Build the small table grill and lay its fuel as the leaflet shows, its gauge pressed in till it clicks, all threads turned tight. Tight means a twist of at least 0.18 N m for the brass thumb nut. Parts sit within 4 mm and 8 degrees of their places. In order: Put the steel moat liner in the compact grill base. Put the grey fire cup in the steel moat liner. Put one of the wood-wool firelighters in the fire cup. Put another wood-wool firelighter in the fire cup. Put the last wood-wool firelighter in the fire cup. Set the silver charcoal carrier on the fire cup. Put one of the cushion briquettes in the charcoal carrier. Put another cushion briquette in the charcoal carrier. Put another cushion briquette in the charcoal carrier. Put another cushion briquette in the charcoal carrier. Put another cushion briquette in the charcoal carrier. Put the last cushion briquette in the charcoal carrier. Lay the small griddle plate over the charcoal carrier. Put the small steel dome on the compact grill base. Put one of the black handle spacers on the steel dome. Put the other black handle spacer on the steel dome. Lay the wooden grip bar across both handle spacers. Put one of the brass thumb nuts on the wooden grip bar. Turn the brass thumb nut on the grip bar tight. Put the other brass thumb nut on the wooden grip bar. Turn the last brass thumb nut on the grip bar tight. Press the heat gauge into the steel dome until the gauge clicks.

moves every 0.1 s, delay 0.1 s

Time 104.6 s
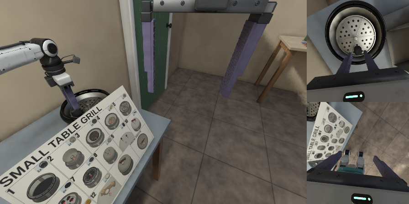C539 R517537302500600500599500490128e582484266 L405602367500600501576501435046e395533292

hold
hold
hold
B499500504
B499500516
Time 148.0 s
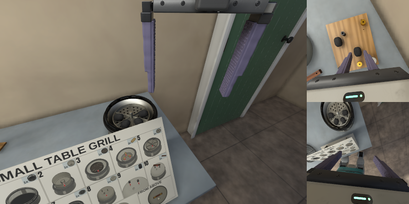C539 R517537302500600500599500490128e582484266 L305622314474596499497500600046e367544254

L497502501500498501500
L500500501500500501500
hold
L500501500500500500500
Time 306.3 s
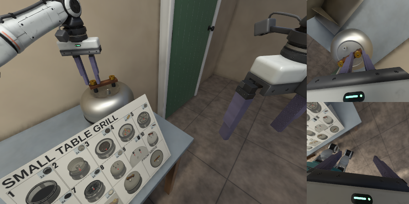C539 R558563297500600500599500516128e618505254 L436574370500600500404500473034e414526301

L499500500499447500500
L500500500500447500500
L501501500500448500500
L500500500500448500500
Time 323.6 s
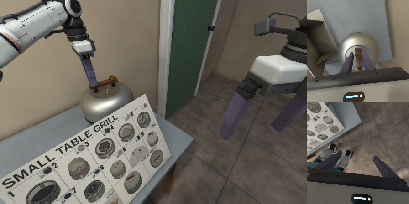C539 R558563297500600500599500516128e618505254 L436574370500600500440500580034e415527301

hold
hold
hold
L500500500500502500500
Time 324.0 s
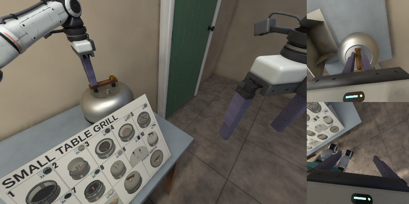C539 R558563297500600500599500516128e618505254 L436574370500600500440500580023e415527301

L500502500500508500500e498498498
L500504500500517500500
L500504500500532500490
L500504500500544500500
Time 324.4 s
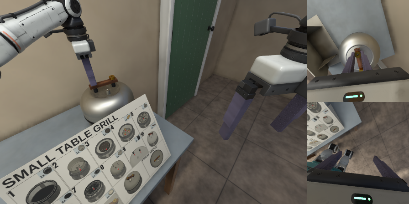C539 R558563297500600500599500516128e618505254 L435574370500600500456500590023e414526301

L500504500500550500500
L500504500500552500500
L500504500500552500500e498500499
L500504500500551500500e498499499
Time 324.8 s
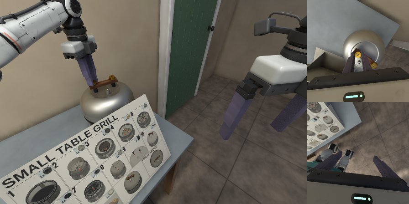C539 R558563297500600500599500516128e618505254 L435574370500600500528500596023e414527301

L500504500500551500500e498500500
L500504500500552500500e498501500
L500504500500552500500e499502501
L500504500500552500500e499502501
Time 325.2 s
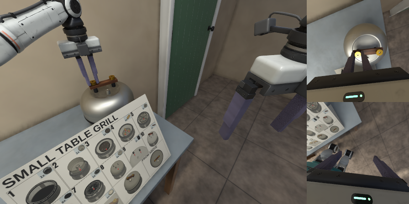C539 R558563297500600500599500516128e618505254 L435574370500600500586500550023e414526301

L500504500500552500500e499501501
L500504500500552500500e499501501
L500504500500551500500e499502501
L500504500500548500500e499502501
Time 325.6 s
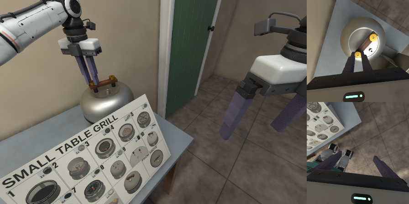C539 R558563297500600500599500516128e618505254 L435574370500600500597500477023e414526301

L500504500500531500500e499501501
hold
hold
hold
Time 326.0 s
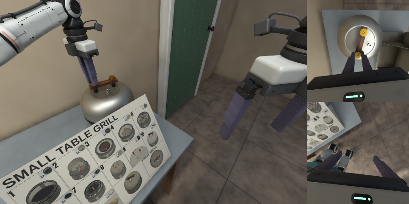C539 R558563297500600500599500516128e618505254 L435574370500600500583500444023e414526301

L500504500500517500500
L500504500500533500500
L500504500500539500500
L500504500500540500500
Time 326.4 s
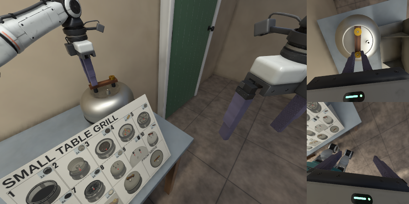C539 R558563297500600500599500516128e618505254 L435574370500600500562500421023e414526301

L500504500500540500500
L500504500500541500500
L500504500500541500500e499499500
L500504500500541500500e499498500
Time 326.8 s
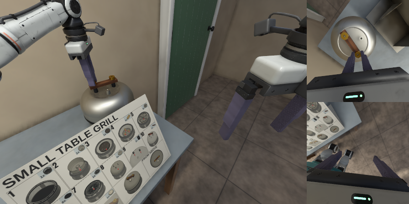C539 R558563297500600500599500516128e618505254 L435574370500600500508500400023e414527301

L500504500500542500500
L500504500500540500500
L500504500500526500490
L500503500500511500490
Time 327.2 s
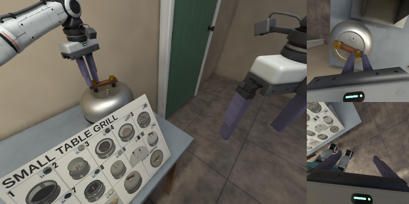C539 R558563297500600500599500516128e618505254 L435575370500600500455500411025e414526301

hold
hold
hold
hold
L500503500499501500510
